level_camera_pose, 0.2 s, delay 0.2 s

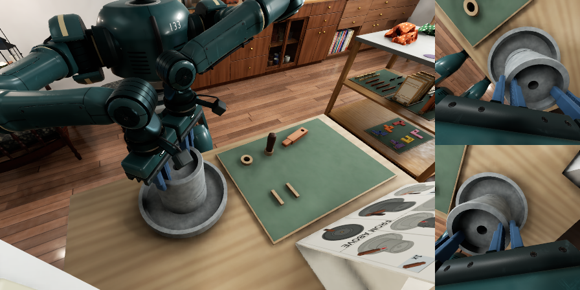R -127 378 268, 1 100 2, -37 2 -93, 12. L -84 378 376, -1 100 0, -37 0 -93, 12. Base. Camera 535, -1 70 71, 100 2 0
R468595317501600502463502407012 L479594344499600500463500407012 B500500500

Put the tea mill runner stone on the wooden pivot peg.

R468593317501600501463501407000 L479594344499600500463500407000
